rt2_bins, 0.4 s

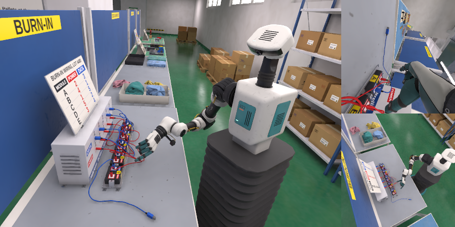R 440 -291 981, 80 -34 -49, 44 89 9, 72, tips 16 -13 123, 15 106 123, 6 43 74, -10 40 66, -21 39 60. Base. Camera 786 463 1619, -51 -73 -44, -84 54 8

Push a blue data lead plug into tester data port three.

0 123 132 131 127 127 128 63 128 128 128 128 128 128 128 128 128 128 128 128 128 128 128 102 148 129
